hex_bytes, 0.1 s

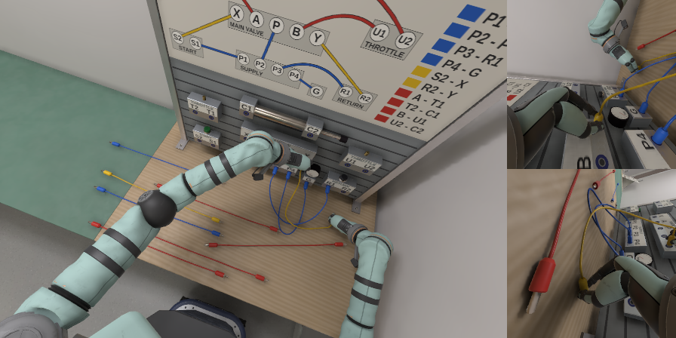R 388 794 263, 33 82 46, -80 -1 60, 4, tips 16 28 105, 13 51 106, 6 38 53. L 223 613 380, 40 78 47, -90 25 36, 2, tips 14 -29 105, 17 -49 107, 6 -38 53. Base. Camera 809, 9 86 50, 99 -11 0

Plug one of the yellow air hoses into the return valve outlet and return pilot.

800800800800800800EF18087E9801802813804800800800800800800800800800FFF800800800800800800800800800800800800
